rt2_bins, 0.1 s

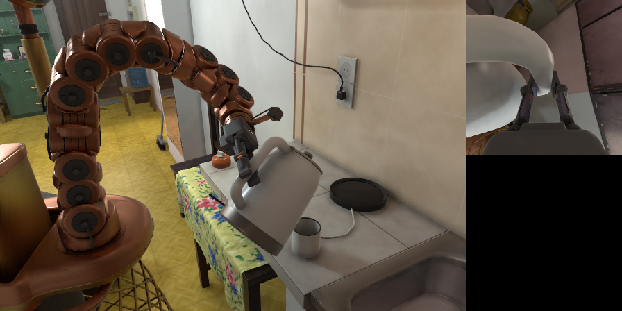R 495 -186 1178, 8 -93 -36, -48 -36 80, 22. Camera 462 -745 1489, 1 90 -43, 100 -4 -6

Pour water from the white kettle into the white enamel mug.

0 125 126 125 122 136 125 255
